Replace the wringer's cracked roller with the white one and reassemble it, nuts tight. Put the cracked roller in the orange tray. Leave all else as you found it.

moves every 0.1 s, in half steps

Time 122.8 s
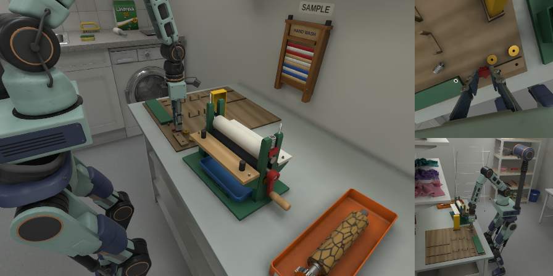C535 R469620448500600500537500407030e443469427

R500462502500506500500
R500458508500538500500
R501466516500574500500
R504480528500590500500
R506494536500592500500
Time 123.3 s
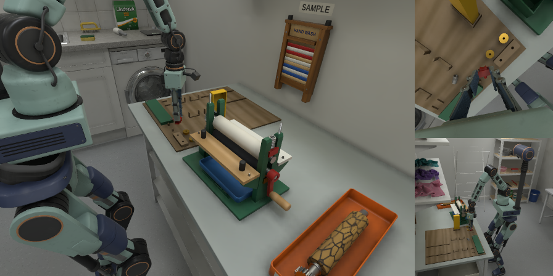C535 R469611453500600500483500401030e434464428

R508510534500592500500
R508520530500590500500
R509530523500576500500
R507534514502558500500
R506532506502534498500
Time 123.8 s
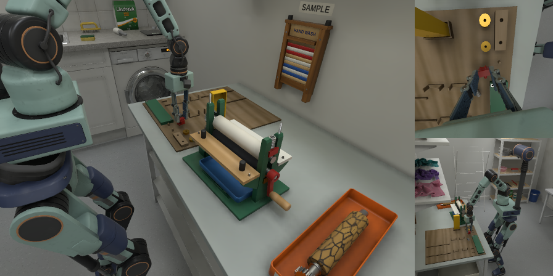C535 R472618459500600500424500435030e431472439

R502524502
R498514500
hold
hold
R500504500500500500513
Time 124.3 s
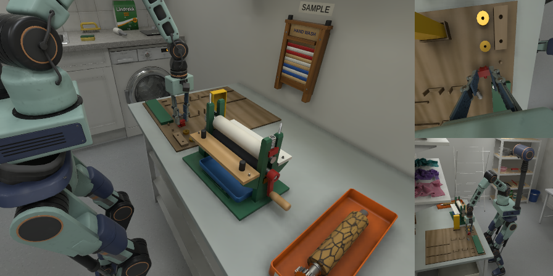C535 R472620460500600501423501437031e432474440

hold
hold
hold
R498500500496500498500
R498502500488500491500
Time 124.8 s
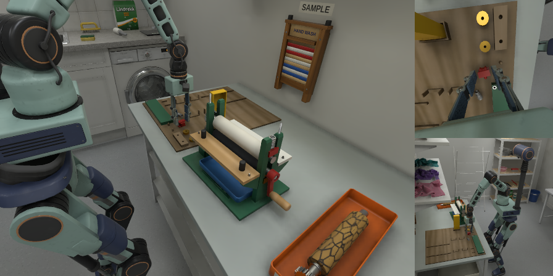C535 R472620460502600499422500437044e431474441

R498502502483498487500
R498502504481500485500
R498502504483500485500
R498502502483500485500
R498502502481500485500
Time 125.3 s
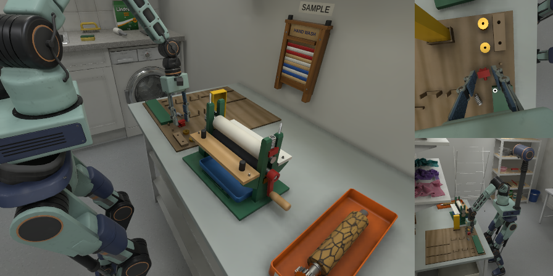C535 R471621460515597482423500437044e413482452

R498502504481500483500
R498502504483500483500
R500502502483500485500
R500502502483500485500
R498502502481500485500
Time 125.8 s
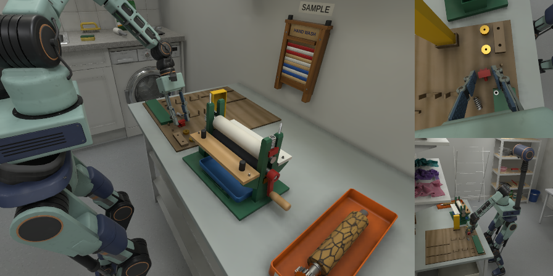C535 R470621461528590466422500437044e396494459

R496502502481500485500
R498502502483500485500
R498502502483500485500
R498502504483498485500
R498502504483498485500
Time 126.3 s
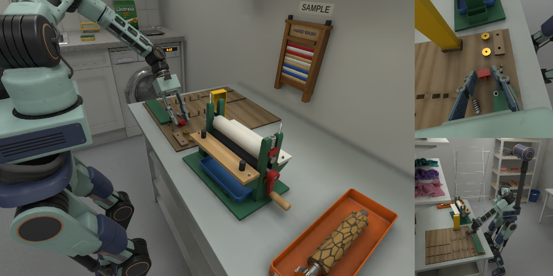C535 R470622462540578452423500436044e384509462

R498502502483500485500
R498502502487500487500
hold
hold
hold
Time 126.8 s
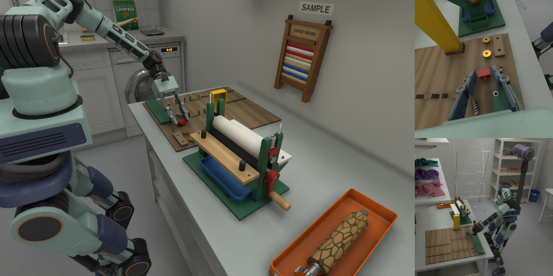C535 R469622462545571446423501436044e380517463

hold
R500500502500500500480
hold
R500500502
hold
hold
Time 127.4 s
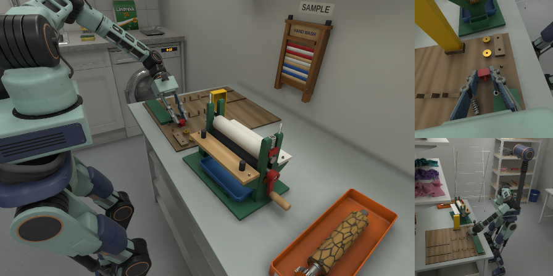C535 R469622463545571446423501436031e380517463

hold
R500490500500502500490
R500482500496496504500
R500480500481470523500
R500484500464444544500
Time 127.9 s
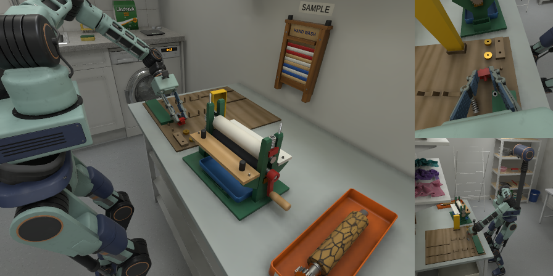C535 R469619463545571445429491430030e381514463

R500486500457432554500
R500488500457432554500
R498488500457432554500
R498488502455430554500
R498490502455430554500
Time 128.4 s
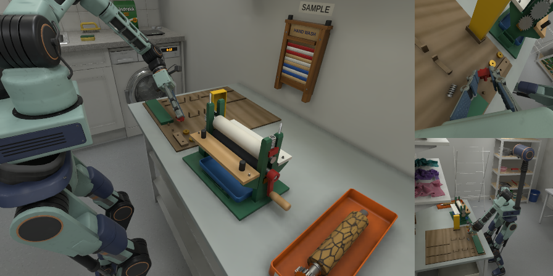C535 R469615463545571446500439421030e391502461

R498494502455430554500
R498500504457430554500
R496504504457432552500
R498508502455430554500
R498510502455430554500e534494498
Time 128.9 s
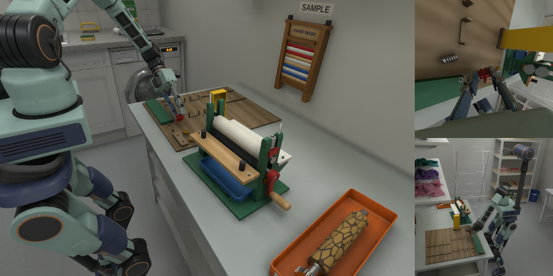C535 R468616464545571446572435475030e402497460

R498510502457432554500
R498510502457430554500
R500512500457430554500
R500514500457432552500
R500516500466446540500
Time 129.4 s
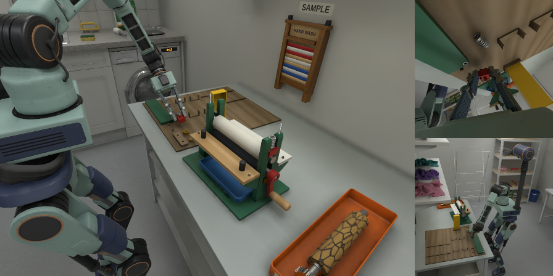C535 R468619464545571446586484549030e413496459

R500520500479464527500
R500520498489482513500
R500518498
R500510500
R500504500500500500500
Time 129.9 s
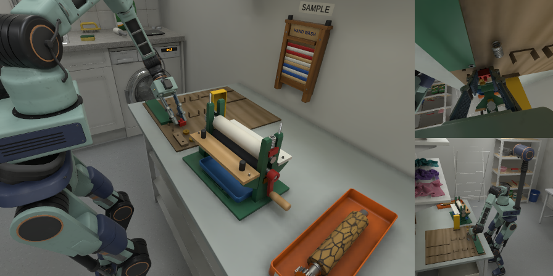C535 R468623464545571446577500563030e415499460

R500500500
hold
hold
R500502500
R500504500
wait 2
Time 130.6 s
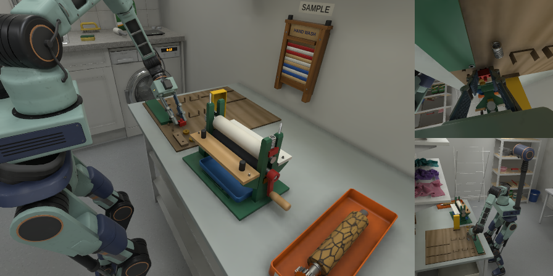C535 R468623464545571445577500563030e415500460

R500504500502500500513
hold
hold
hold
R496490508
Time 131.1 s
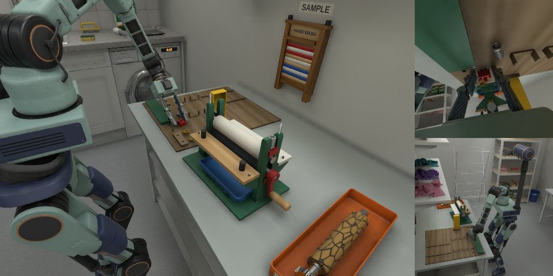C535 R468624464545571446577499563044e415500460

R483472521
R476460533502502498490
R480458541504506494500
R488466537515522483500
R494476530530546466500
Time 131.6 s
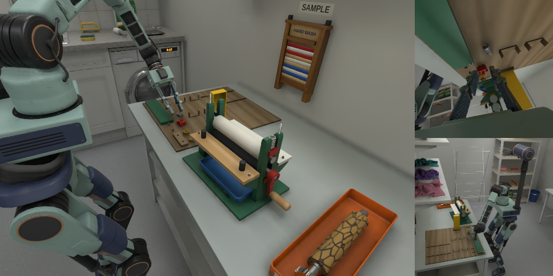C535 R464614473545572447584486553034e412496459

R499486522541560452500
R499490518545564448500
R499492518545564448500
R501494518547566448500
R501498516547566450500
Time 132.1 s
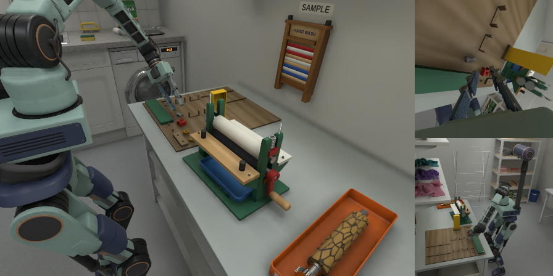C535 R464612478548571448575437482034e402498461

R501498516547566450500
R503500516547564450500
R503506514549564451500
R501510514549564451500e458532506
R499512512549564451500e456538506
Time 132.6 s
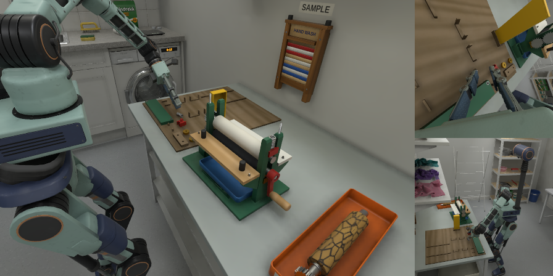C535 R464613482550571451513437423034e392505462

R499514510549566451500
R502516506551566453500
R502520504551564453500
R500522502551564453500
R500522502542554460500
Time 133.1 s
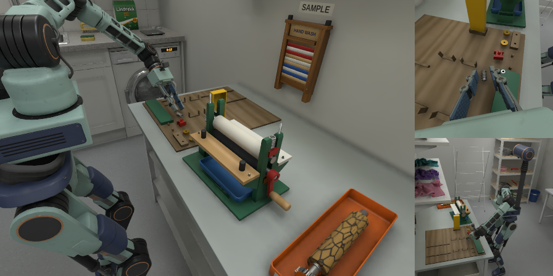C535 R464618484552571452443487419034e382515463

R500514502527534475500
R500508500515518487500
hold
hold
hold
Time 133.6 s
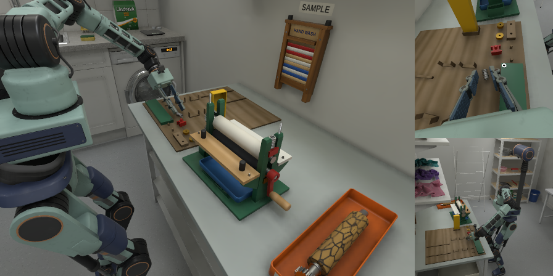C535 R464620484553571453433500425034e380519463

R500508498502498500500
R500518498502496500500
R500520500
R500514500
R502508500
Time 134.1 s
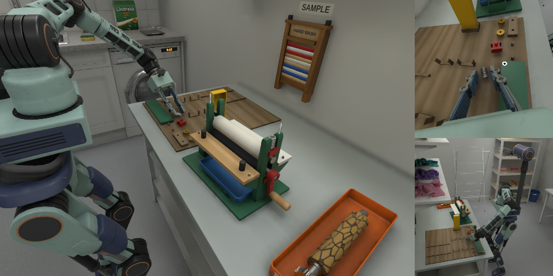C535 R464623483554571454435501424034e379520463

hold
hold
R500500500500500500477
hold
hold
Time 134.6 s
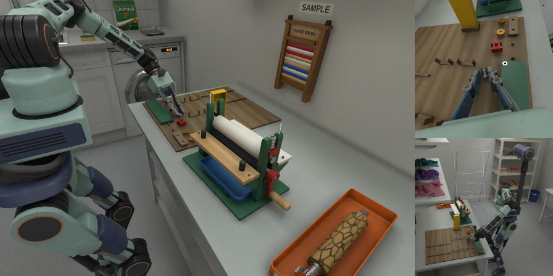C535 R464624483554571454435501424016e380521463

hold
hold
hold
R500500500500500500493
hold
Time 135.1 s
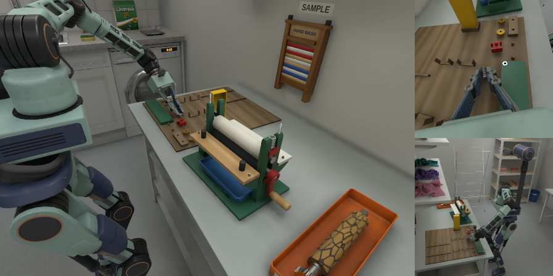C535 R464624483554571454435501424016e380521463

hold
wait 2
R500488500
R500476500496496504500
R500468496479472519500
R503470490458448536500
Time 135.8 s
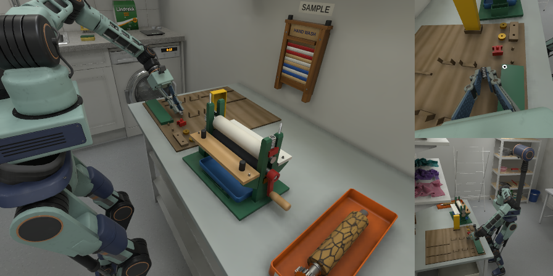C535 R464619483553571454442492419016e380516463

R505472486447436545500
R505478482445434547500
R505484480447434549500
R505486482447434549500
R505488482447436547500
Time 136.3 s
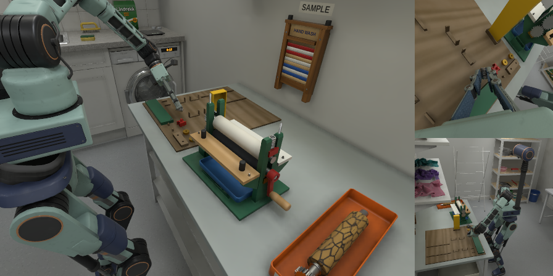C535 R466614479551571452511439422016e390504462

R505490480447434549500
R505490480449434551500
R505492478449434551500
R503492478451434551500
R503492478451434551500
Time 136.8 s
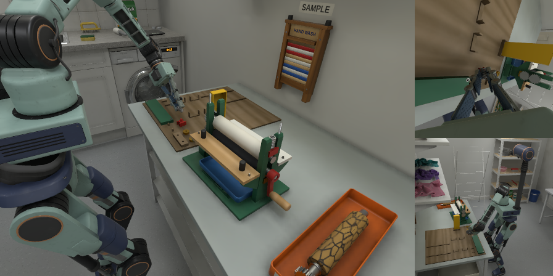C535 R467611473548571449575436483016e402496460

R505494476451434553500
R505496474451436553500
R506498470451434553500e537482488
R506502470455438552500
R503510474468456536500
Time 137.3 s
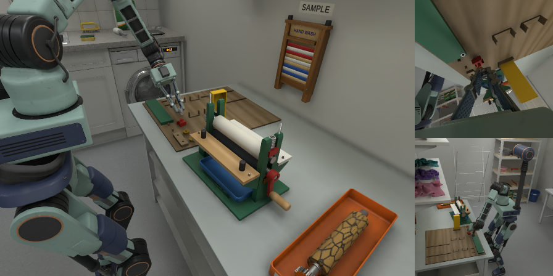C535 R468610465545571446583488554016e413491456

R503518484485478519500
R501514490494490508500
hold
R500500500
hold
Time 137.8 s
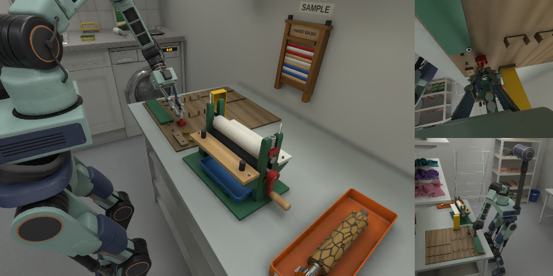C535 R469613463545571445577500563016e415491456

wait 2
R498502500
R498506502
R498512502
R500514500
R500510498
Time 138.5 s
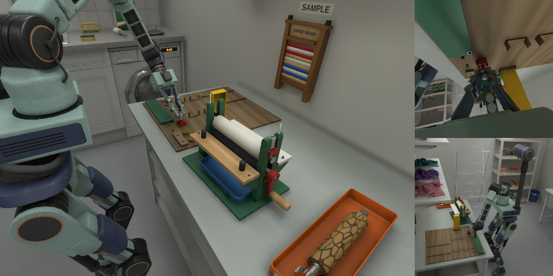C535 R468615463545570445578500563016e415493457

hold
R500500500
hold
hold
R500508500
R500514500
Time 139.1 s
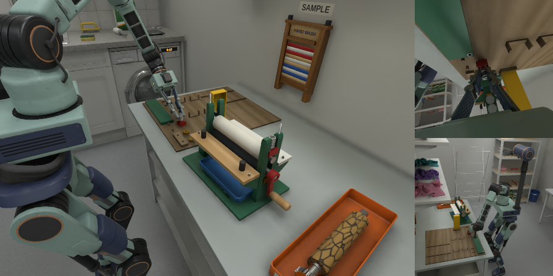C535 R468617463545571445578500563016e415494458

R500512500
hold
hold
R500502500500500500522
hold
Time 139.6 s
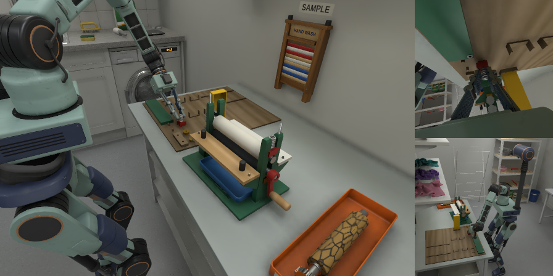C535 R468618463545570445578500563023e415495458

R500502500
hold
hold
hold
R496486506
R485462517
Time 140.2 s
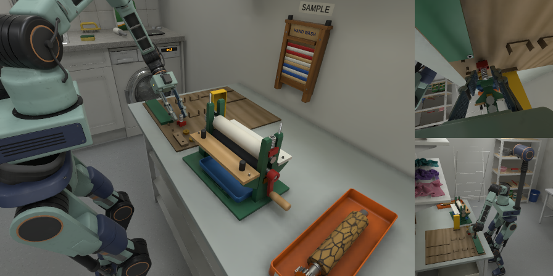C535 R468617464545570445578500563038e415494458

R483452519516514497500
R489456513547542491500
R500466500565566487500
R508472492567578492500
R513480487562582495500
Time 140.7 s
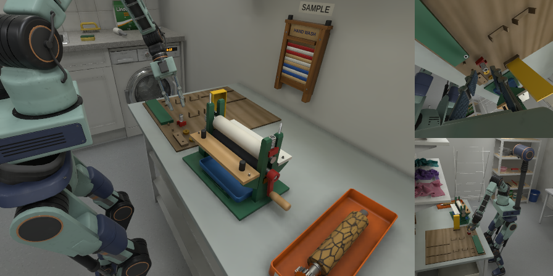C535 R466606466531587462595475519038e417476446

R517488483558584501500
R515496481554588507500
R517504479547588513500
R515512483539578516500
R513520489529562516500
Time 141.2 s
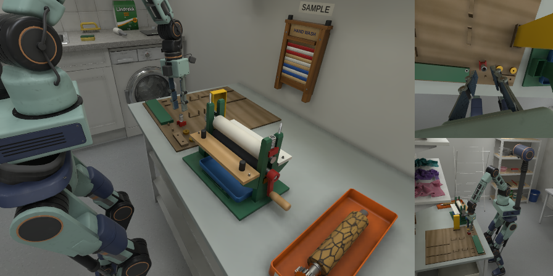C535 R471606460506600493576491435038e432464430

R506518494517538511500
R502510498506516506500
hold
R498500500500500500500
hold
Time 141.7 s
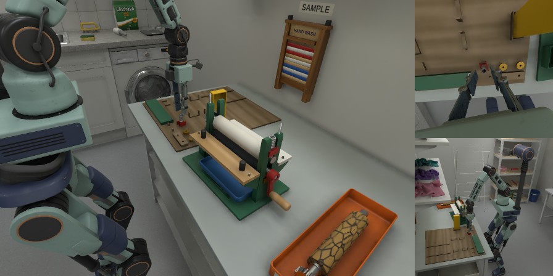C535 R471608460500600500563500423038e437464426

R500500500
R500508500
R498524500500498500500
R498536500
R500542500
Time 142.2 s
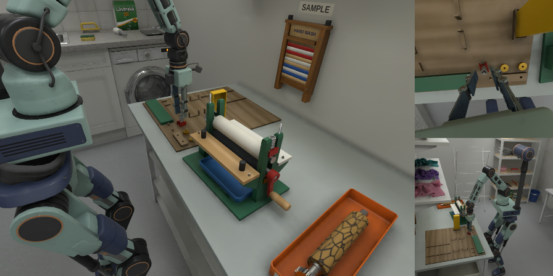C535 R471613460500600500564500423038e439467428

R500540500
R500530500
R500520500
hold
hold
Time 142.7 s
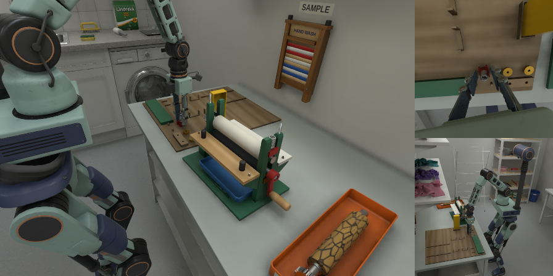C535 R471620460500600500564500423038e442472432

R500498500500500500479
hold
R500500500
hold
hold
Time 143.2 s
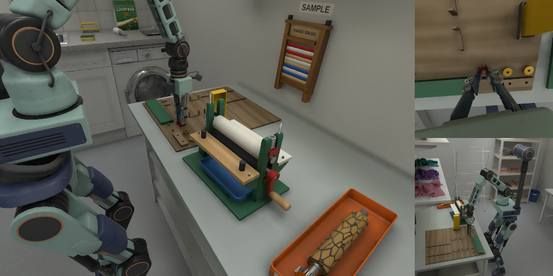C535 R471620460500600500564500423024e442472431

hold
hold
R500500498500500500490
hold
R500500500
hold
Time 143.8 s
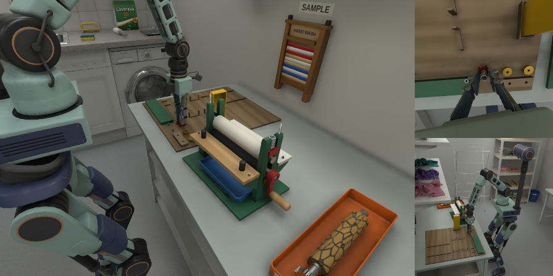C535 R471620460500600500564500423024e442472431

hold
hold
R500486500
R502470498
R509444488
R517424477500502500500
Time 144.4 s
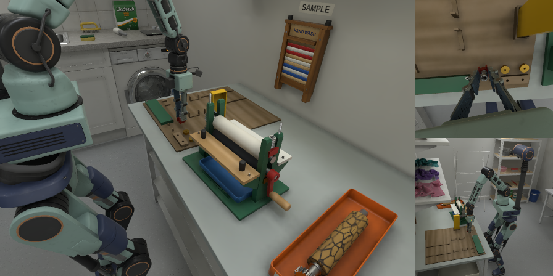C535 R472613459501600500564500423024e440467428

R526412461
R531416452498502502500
R537418446498504502500e477456443
R539422442e477460447
R541422440500504500500
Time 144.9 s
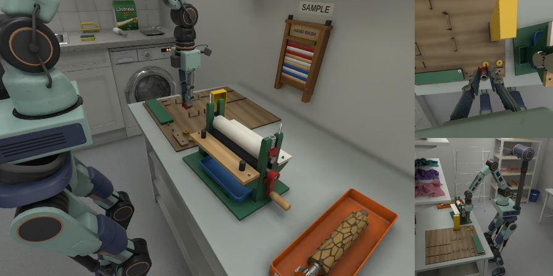C535 R481590445500600500562500421024e434454412

R541424440
R543426438498502500500
R543428438498504500500
R546430436
R548430432498504500500
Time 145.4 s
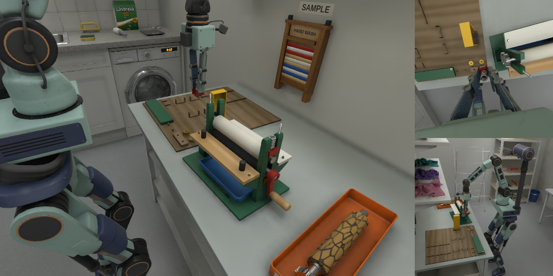C535 R492570428500600500559500420024e429446398

R548434432
R548440432
R544456436500502500500
R537478446
R524510467
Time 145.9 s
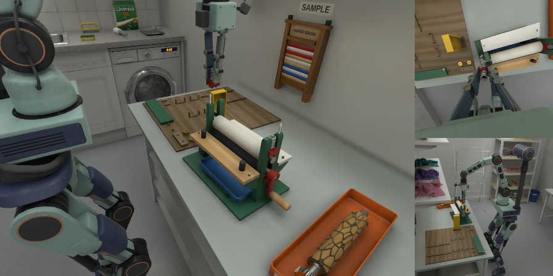C535 R504556410500600500558500418024e429445391

R513534485
R504540494
R500532500
R498518500
hold
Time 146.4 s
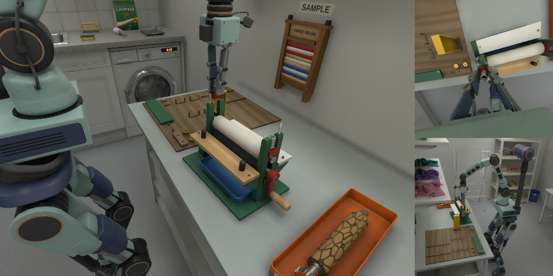C535 R505564408500600500558500418024e433447393

hold
hold
R500504500
R500510500
R500514500
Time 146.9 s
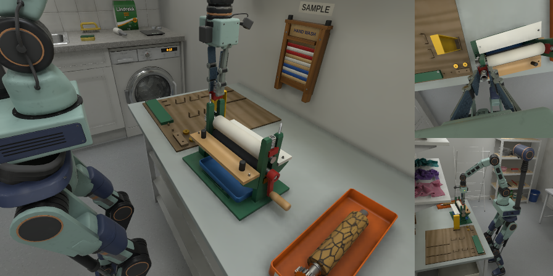C535 R505565408500600500558500418024e433447393

R500514500
R500512500
R500510500
R500506500
hold
